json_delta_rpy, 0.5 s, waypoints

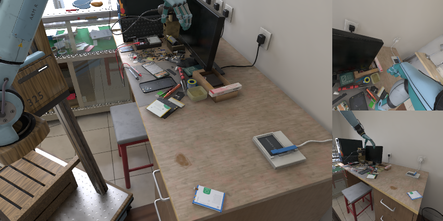R 472 562 294, 0 0 -100, 100 -3 0, 88, tips 15 -5 124, 21 98 126, 4 99 125, -12 99 122, -28 99 105. Camera 888 -309 667, -35 67 -65, 88 47 0

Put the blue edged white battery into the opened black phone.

{"arm": {"position": {"x": 67.1, "y": -91.9, "z": -41.1}, "rotation": {"roll": 0.0, "pitch": 0.1, "yaw": -13.8}, "grip": 0.75, "thumb": {"thumb_x": 0.0, "thumb_y": 5.9, "thumb_z": 0.1}, "index": {"index_x": 0.0, "index_y": -2.6, "index_z": -0.1}, "middle": {"middle_x": 0.0, "middle_y": -5.0, "middle_z": 0.0}, "ring": {"ring_x": 0.0, "ring_y": -5.0, "ring_z": 0.0}, "little": {"little_x": 0.1, "little_y": -4.3, "little_z": 2.2}}}
